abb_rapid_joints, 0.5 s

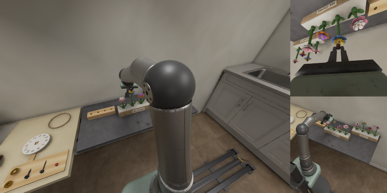R joints -13 11 -8 106 -26 30 -139, 616 6 251, 58 -18 -79, 30 96 -1, 13. Torso joints 443. Base. Camera 12 120 666, 73 -27 -63, -35 -94 0
MoveAbsJ [-12.8,11.4,-7.6,105.8,-25.5,30.3,-138.7], vmax, fine, tool0;
g_MoveTo 12.7;
Set_torso [442.9];
Set_base [0.0,0.0,0.0];

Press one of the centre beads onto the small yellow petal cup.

MoveAbsJ [-6.5,16.0,-2.9,95.7,-11.1,44.8,-153.3], vmax, fine, tool0;
g_MoveTo 6.2;
Set_base [0.0,0.2,0.0];
